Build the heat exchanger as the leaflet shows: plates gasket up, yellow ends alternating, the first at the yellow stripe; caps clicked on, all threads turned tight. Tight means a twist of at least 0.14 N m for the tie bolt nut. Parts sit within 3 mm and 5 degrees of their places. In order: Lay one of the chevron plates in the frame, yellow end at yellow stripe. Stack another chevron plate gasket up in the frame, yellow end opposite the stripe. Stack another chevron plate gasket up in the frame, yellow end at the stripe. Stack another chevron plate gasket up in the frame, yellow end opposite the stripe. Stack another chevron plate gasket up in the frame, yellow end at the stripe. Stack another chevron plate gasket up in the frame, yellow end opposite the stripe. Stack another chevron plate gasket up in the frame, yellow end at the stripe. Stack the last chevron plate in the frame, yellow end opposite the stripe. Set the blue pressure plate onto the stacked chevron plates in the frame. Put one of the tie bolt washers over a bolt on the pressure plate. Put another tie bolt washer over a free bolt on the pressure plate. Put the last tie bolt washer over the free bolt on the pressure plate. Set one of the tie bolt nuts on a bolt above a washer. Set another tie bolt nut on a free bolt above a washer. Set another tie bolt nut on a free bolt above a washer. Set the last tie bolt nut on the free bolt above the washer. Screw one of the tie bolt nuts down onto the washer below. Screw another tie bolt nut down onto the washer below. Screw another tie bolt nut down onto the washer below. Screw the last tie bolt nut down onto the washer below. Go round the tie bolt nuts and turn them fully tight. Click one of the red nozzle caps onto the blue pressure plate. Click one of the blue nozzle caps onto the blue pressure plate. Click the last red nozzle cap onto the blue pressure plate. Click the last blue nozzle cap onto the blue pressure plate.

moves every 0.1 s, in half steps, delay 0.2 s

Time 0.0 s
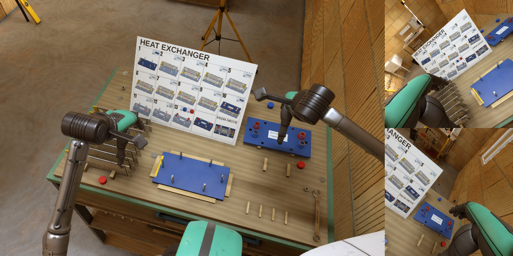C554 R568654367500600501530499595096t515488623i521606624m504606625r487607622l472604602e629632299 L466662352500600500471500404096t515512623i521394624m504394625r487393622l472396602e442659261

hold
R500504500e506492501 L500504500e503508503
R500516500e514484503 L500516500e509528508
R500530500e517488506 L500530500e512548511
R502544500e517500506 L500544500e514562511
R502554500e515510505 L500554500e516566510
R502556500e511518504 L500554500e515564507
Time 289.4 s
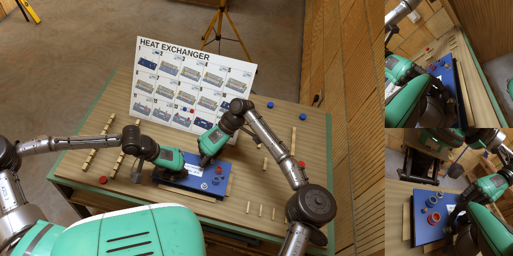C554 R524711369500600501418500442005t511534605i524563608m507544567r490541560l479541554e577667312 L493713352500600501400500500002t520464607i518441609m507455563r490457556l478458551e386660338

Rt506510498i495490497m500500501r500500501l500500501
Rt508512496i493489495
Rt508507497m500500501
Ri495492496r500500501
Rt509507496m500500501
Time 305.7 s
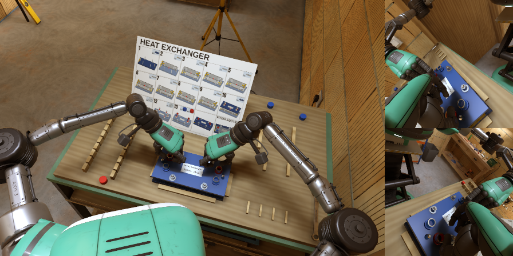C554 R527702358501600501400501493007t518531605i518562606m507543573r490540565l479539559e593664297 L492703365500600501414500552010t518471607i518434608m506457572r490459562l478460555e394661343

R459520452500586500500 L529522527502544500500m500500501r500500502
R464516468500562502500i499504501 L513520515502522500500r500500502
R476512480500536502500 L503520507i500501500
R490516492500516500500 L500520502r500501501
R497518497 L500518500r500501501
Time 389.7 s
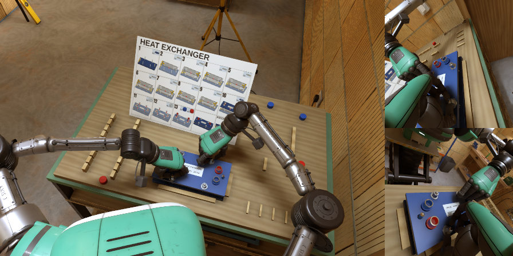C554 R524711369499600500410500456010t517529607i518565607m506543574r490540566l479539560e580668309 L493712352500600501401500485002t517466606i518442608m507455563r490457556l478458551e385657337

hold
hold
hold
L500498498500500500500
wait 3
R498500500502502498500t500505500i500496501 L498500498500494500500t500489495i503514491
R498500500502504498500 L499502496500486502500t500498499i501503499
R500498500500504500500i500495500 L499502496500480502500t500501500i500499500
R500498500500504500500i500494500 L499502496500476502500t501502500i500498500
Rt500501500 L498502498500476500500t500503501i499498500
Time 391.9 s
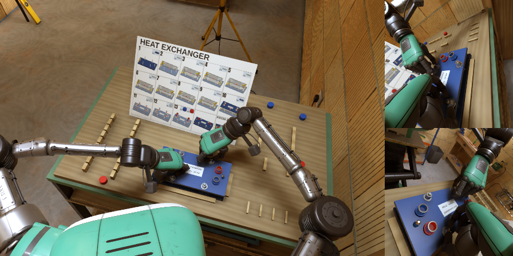C554 R524711369500600501403501477001t517535606i519558608m506543570r490540562l479540556e585669305 L493712351499600501407499463011t518471606i518435608m507457573r490459564l478460556e385656337

hold
R502500500500502500500m500500497r500501498l500501498
hold
hold
Rm500501499r500501499l500501499
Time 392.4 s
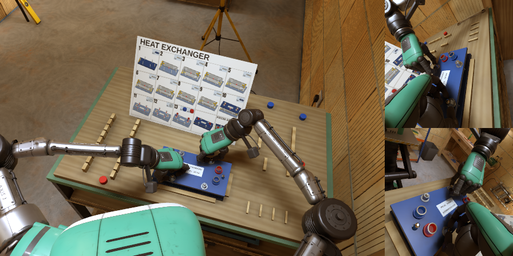C554 R524711369500600501401500483001t517535606i519559609m506543565r490541558l478541553e586669304 L493712351499600501407499463011t518471606i518435608m507457574r490459566l478460559e385656337

hold
L500500498
Rm500501499r499501499l500500499
hold
hold
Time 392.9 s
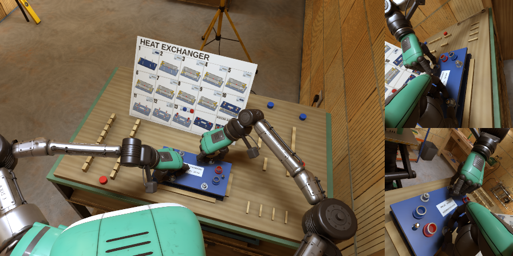C554 R524711369500600501401500484001t517535606i519559609m506544563r490542557l478542552e586669304 L493712351499600501407499463011t518471606i518435608m507457574r490459566l478460559e385656337

R502500500500506500500
R502500500500510500500
R502500500500512500500
R502500500500512500500
R502500502500512500500e508492491
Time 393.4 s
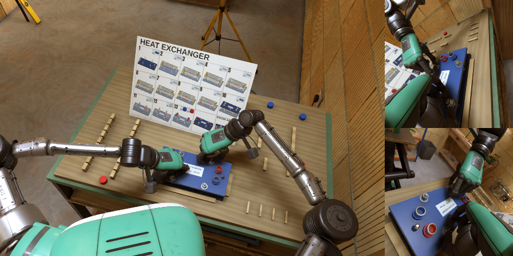C554 R524710369500600501401500488001t517535606i519559609m506545562r490542556l478542551e587669303 L493712351499600501407499463011t518471606i518435608m507457574r490459566l478460559e385656337

R502500502500514500500
R502500500500514500500
R504500501500512500500 L502500500
R502500502500508500500
hold
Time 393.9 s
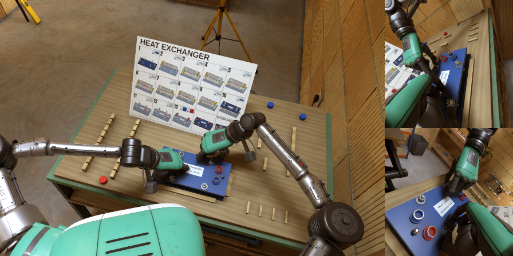C554 R524710369500600501400500499002t517535606i519559609m506545562r490542556l478542551e589668301 L493712351499600501407499463011t518471606i518435608m507457574r490459566l478460559e386656337

hold
hold
hold
hold
R502500500500508500500
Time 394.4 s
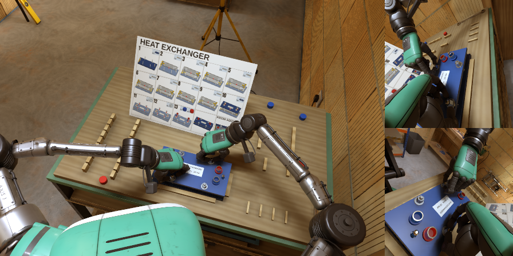C554 R524710369500600501400500501001t517535606i519559609m506545562r490542556l478542551e590668300 L493712351499600501407499463011t518471606i518435608m507457574r490459566l478460559e386656338

R504500501500512500500
R504500501500514500500
R502500500500516500500
R502500500500516500500
R502500502500514500500
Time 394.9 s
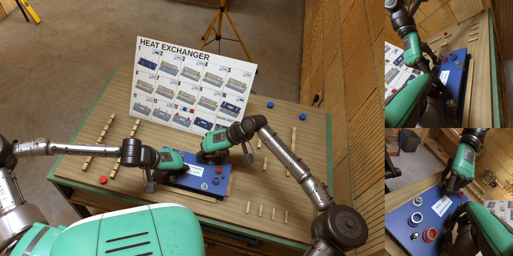C554 R524710369500600501400500507001t517535606i519559609m506545562r490542556l478542551e591668299 L493712351499600501407499463011t518471606i518435608m507457574r490459566l478460559e386656337

R502500502500510500500
Rt505518489i504480486r500501500
hold
hold
hold
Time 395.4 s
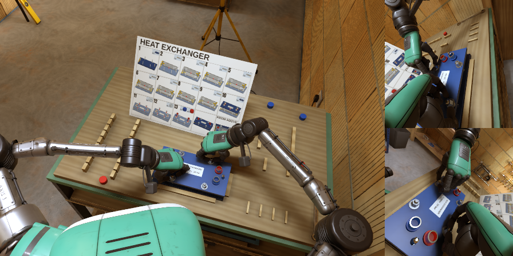C554 R524710369500600501401500516002t517535606i519559609m506545562r490542556l478542551e592667298 L493712351499600501407499463011t518471606i518435608m507457574r490459566l478460559e386656338

hold
R503500503500506500500
R503500503500510500500
R503500503500512498500
R503500503500512498500
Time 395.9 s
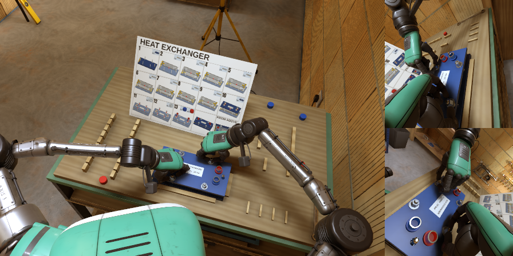C554 R524710369500600501402500517002t517535606i518559609m506545562r490543556l478542551e592667297 L493712351499600501407499463011t518471606i518435608m507457574r490459566l478460559e386656337

R503500503500514500500
R503500503500514500500
hold
hold
hold
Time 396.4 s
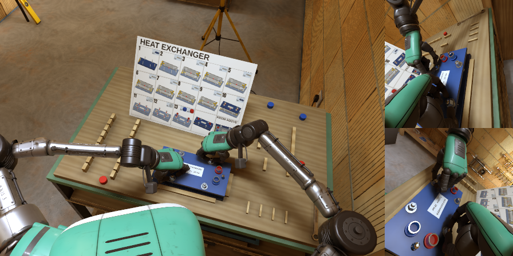C554 R524710369501600501404500528002t516535606i518559609m506545562r490543556l478542551e594667296 L493712351499600501407499463011t518471606i518435608m507457574r490459566l478460559e386656337

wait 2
L500496500
L500494500
L502490500
L502488500
L502488500
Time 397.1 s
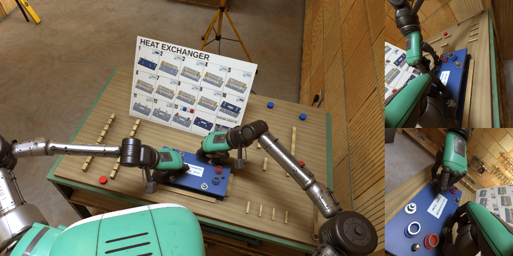C554 R524710369501600501404500528002t516535606i518559609m506545562r490543556l478542551e594667296 L493711351499600501407499463011t518471606i518435608m507457574r490459566l478460559e385655337

L502486502
L502488502
L502490500
L500492500
L500494500
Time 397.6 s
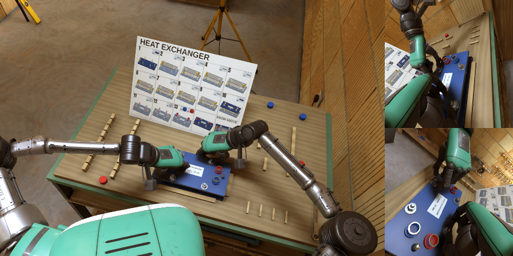C554 R524710369501600501404500528002t516535606i518559609m506545562r490543556l478542551e594667296 L493708351499600501407499463011t518471606i518435608m507457574r490459566l478460559e385654337

hold
Rt507519489
hold
hold
hold
R502500498t504514492i504485490
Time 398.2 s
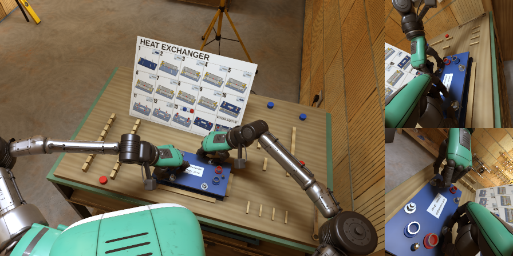C554 R524710369501600501404500528002t517535606i518559609m506545562r490543556l478542551e594667296 L493707351499600501407499463011t518471606i518435608m507457574r490459566l478460559e385654337

R502498498t501505497i501494497
Rt500499500i500501500
Rt500498500 L500498502500502500500
R502492498t500497501i500502500 L495490513500514500500
R503484495500504500500t500497500i500502499e506486493 L489482530500530500500
R506472481500514500500t500495501i499506499m500500502r500499501l500499501 L491480553500550500500
R511464466500524500500t500497500m500499506r500500503 L496482569500566500500
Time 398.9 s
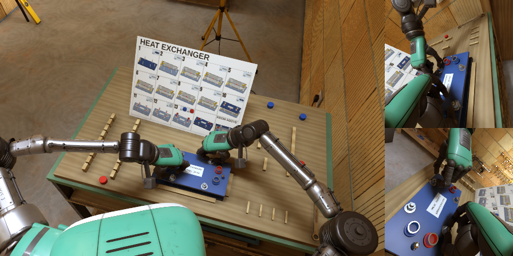C554 R525709369501600501404500529005t518533607i518561609m506545562r490543556l478542551e594665295 L493706353499600501405499469011t518471606i518435608m507457574r490459566l478460559e384655336

R508466444500542500500i500503500m500498507r500498506l501498505 L513494572500576500500
R499478420500562500500m500499507r500499503l501499504 L534512569500580500500
R478498411500572500500m500500506r500497504l501498504 L542520552502566498500
R457518421500568500500i500499500r500498504l501499503 L534518532502544498500
R456528448500548500500e501490496 L517518518502522498500
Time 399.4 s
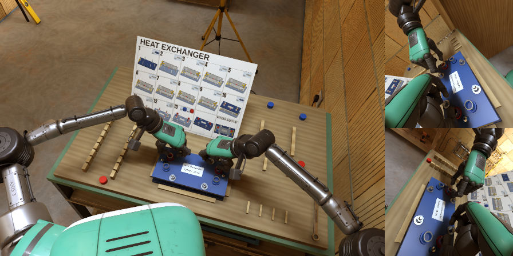C554 R525703355501600501421500562010t518529607i518566608m506543571r490541561l478540555e603660279 L497705370499600500405499530011t518471606i518435608m507457574r490459566l478460559e400661346

R474526476500522502500m500500501e495494505 L504520509
R493520494r500501501l500500501e500502500 L499520504
R500518500r500501501l500500501 L500518500
R502514500l500500501 L500514498
R500508500l500501501 L500508500
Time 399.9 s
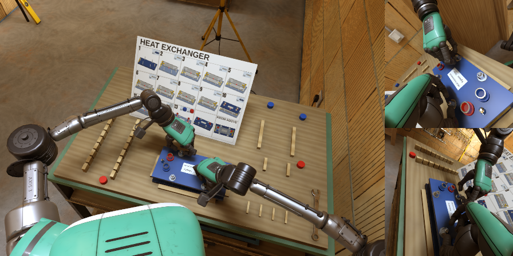C554 R518708346501600501442499581010t518529607i518565608m506543574r490539565l479538558e603659278 L500710373500600501410500544011t518471606i518435608m507457574r490459566l478460559e404664348

hold
hold
hold
Ri500499500 Lt500499500
R500498498500502500500t500505500i501494500 L502500500500502502500t500495500i501505500
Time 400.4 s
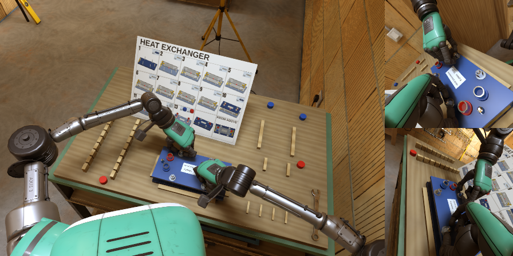C554 R519710346500600501442500581010t518529607i518565608m506543574r490540566l478539559e603660279 L500712373500600501410500543011t518471606i518435608m507457574r490459566l478460559e404665348

R498498498 L504500501500504502500
R498498500500502500500i501494500 Li500505500
R498500500500502500500i500499499 L500500498500504500500t500498500i500505500
R500500498500504500500 Lt500503500i500505500
R500500498500504500500t500500499i500496498 L500498498500504500500t500503500i500501500
R500498498500504500500t501508495i502488494m500500498r500500498l501500498 L500498500500504500500t500494497i501506496m500500499r500500499l501500499
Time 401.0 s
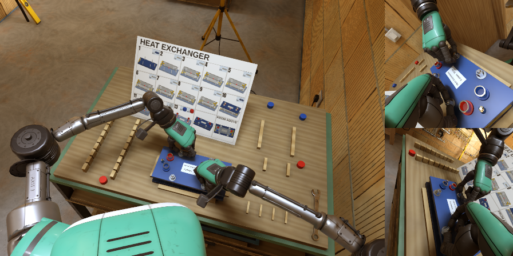C554 R518710346500600501443500582002t518534607i518560608m506543574r490540566l478539559e603660279 L501712373499600501411499546003t518467607i518441608m507457574r490459566l478460559e406665349

R500498500500506500500t502515490i504482489m500500497r500500497 L500500500500506500500t502485492i503513491m500500497r500500497l501500498
R500500498500516500500t502516490i504480487m500500497l501500497 L500500500500514500500t502480489i504517488l501500497
R500500498500524500500t502518489i505479486m500500497r500500497 L500498500500524500500t502482490m500500497r500500497
R500500498500526500500m500500497r500500497l501500498 L500498498500526500500t502481489i504519487m500500497r500500497l500500498
R500500498500524500500i504479486m500500497l500500498 L500500498500524500500m500500497l500500498
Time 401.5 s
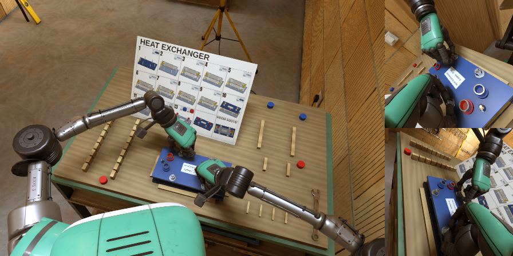C554 R518710346500600501451499587001t518535606i519559608m506543571r490540563l479539557e603659280 L501712373500600501415499553002t518466606i518442608m507457571r490459563l479460557e408666350

R502500498500520498500m500500497r500500497l500500498 L500500498500520500500m500500497r500500497l500499498
R502500498500514498500 L501500496500514500500i504520486m500500497l500499498
Rm500500497r500501497l500501498 Lm500500497r500499497l500499498
hold
Lt499481488m500499498r500499498l500499498
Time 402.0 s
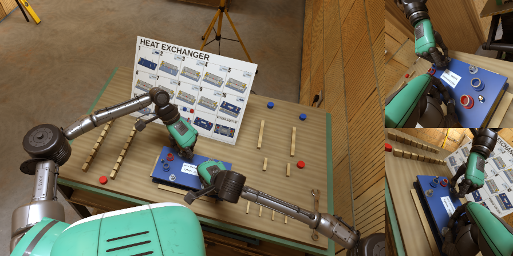C554 R518710346501600501466499594001t516535606i519559609m507543567r490540559l479539554e602659282 L501712374500600501426499567002t520466606i518442608m507457566r490459559l479459554e412666351

Rm500501498r500501498l500501498
Rt504514492i503484489r500501499l500501499 Lt499485492i503516490
Rt501505498i501494497m500500501l501500500 L498500498t500495497i501506497m500501500l500500501
Rt500499500i500501500r500499501l500499501 Lt500501500i500499500m500501501r500500501l500501501
Rt500498500m500499501 L498498498t500502500
R500500498t500497501i500502500 Lt500502501i500498500
R500492498t500497500i500503500 L500492498t501503501i500497500
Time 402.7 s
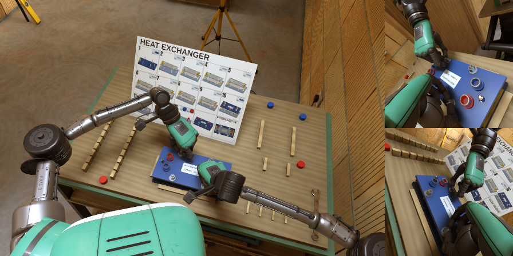C554 R519710346501600501466499594002t516535606i519559609m507544565r490541557l478540552e602659282 L501712373500600501426499567003t520467606i518441609m507457564r491458557l478459552e412666351

R502484500500496502500t500495500i500506499m500500502r500500501l501500501 L497484497500494500500t500505500i499494500m500500502r500501501l500500501
R507474506500478500500t500497500i499505499m500500505r500499503l500500503 L486470489500478500500t498503499i499495499m500500505r500501504l500500503
R514466511500458500500t501498500i499503499m500500506r500501505l500499503 L474460478500458500500m500500506e435474478
R521466519500436500500i499500500m500500506r500500504 L464462466500436500500m499500506l500500503e406468462
R526472524500420502500m500500505l500500502 L458470456498422500500t499500500m499500504r500500502
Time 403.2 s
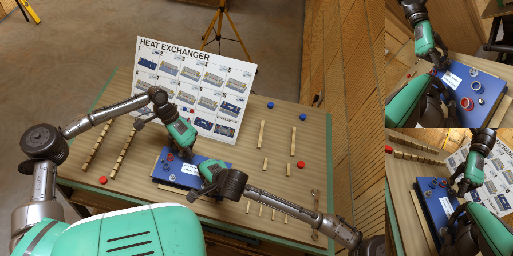C554 R520706347501600501457500590010t516530606i518566608m507543568r490540560l478540554e603658279 L499708372499600501419499559011t519472606i518435608m507457568r491460560l478459554e405663349

R527482526500414502500r500500502l501500502 L470488451498416500500m500500503l500500502
R527488528500414502500r500500502 L487500446498414500500r499500504l501501503
R523494527500412502500r500500502l501500502e479530549 L502512443498416500500
R514498530500408502500r500500502 L513522441498420500500l501501502
R507500532500404500500l500500502 L518530446498426500500r500500501
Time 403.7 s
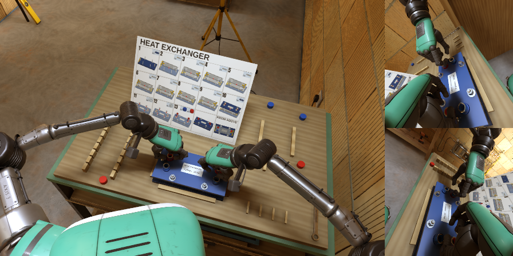C554 R526701353500600500408500540010t517529606i518565608m507543574r490540564l479539557e601663283 L491704360499600501400499491011t518471606i517434608m507457574r490460564l478460558e385657337

R498504538502400500500 L513528466498454500500
R489510543502398500500e411500602 L504524489500482500500e509514508
R482518545500398500500e395490598 L500520500500496500500e503520505
R481522543500404500500e387490586 L498516502
R485522532500422500500e403496563 L500512500
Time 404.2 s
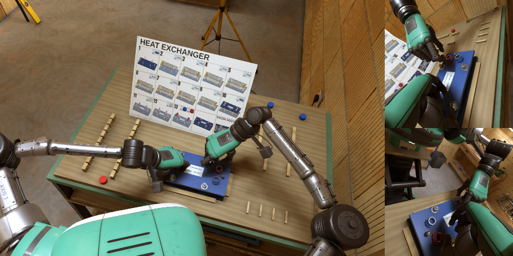C554 R527702362499600500407499462010t517529606i518565608m507543574r490540566l479539559e588666303 L494710351499600500413499451011t518471606i517434608m507457574r490460566l479461560e387657338

R491516521502446498500
R497516512503472497500 L500502498
R501518504
R502518500
R500516500
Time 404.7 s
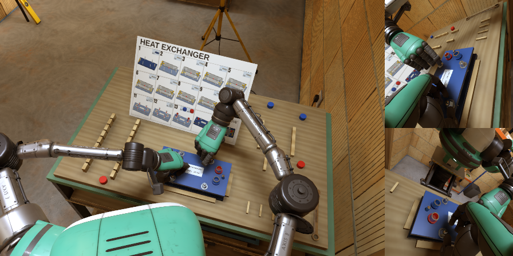C554 R523707369499600500446499416010t517529606i518565608m507543574r490540566l479539559e566666317 L494712351499600500413499451011t518471606i517434608m507457574r490460566l479461560e387659339

R500512500500500500500
R500508500
hold
hold
hold
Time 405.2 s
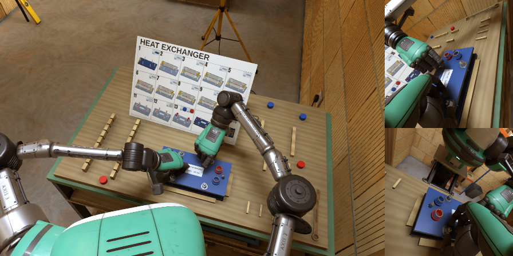C554 R524711369499600500446499416010t517529606i518565608m507543574r490540566l479539559e566667317 L494713351499600500413499451011t518471606i517434608m507457574r490460566l479461560e386659339

R500498498502502500500t500505500i500495500 L498498500t500495500i501505500
R500498498502502498500 L496496499502502500500
R500498498502502498500i500495500 Li501505500
R500498500502502500500i501494499 L498498500500502500500i500505500
R500500500500504500500i500500499 L500500500500504500500i500505500
R500500500500504500500t500501500 Lt500499500i499500500
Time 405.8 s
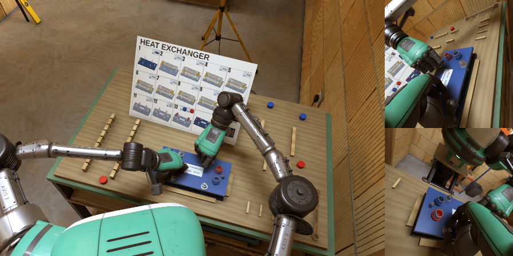C554 R524710369500600501445501417003t517534606i518561608m507543574r490540566l479539559e568667317 L493712351499600501413499451004t518467606i518439608m507457574r490460566l479461560e386659338

R502500500500504500500t500502500 L500500500500504500500t500497500i500499499
R500498500500508500500t501505497i501492497m500500499r500500499l500500499 L498500500500508500500t500497498i501505497
R500498500500516500500t502512493i503484492m500500497r500500497l500500497 L500500500500516498500t501490494i503513493m500500498r500500497l500500498
R500500500500522500500t502517489i504480488l501500497 L502500500500524498500t502484490i504519489m500500497
R502500500500526500500m500500497r500500497 L502500500500532500500t502482489i504520487m500500497r500500497l501500497
